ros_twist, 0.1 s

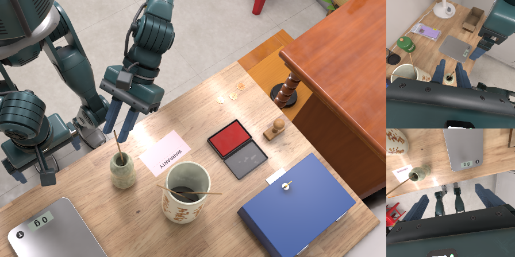R 514 -128 276, 0 0 -100, 0 -100 0, 110. L 555 5 320, 31 -65 -70, -94 -32 -12, 25. Camera 871 -144 1120, -27 32 -91, 61 79 10

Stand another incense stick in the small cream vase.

right_twist: {linear: {x: 0.000, y: 0.000, z: 0.000}, angular: {x: 0.00, y: 0.00, z: 0.00}}
right_gripper: {position: 0.110}
left_twist: {linear: {x: 0.217, y: 0.086, z: -0.034}, angular: {x: -0.22, y: -0.46, z: 0.22}}
left_gripper: {position: 0.032}
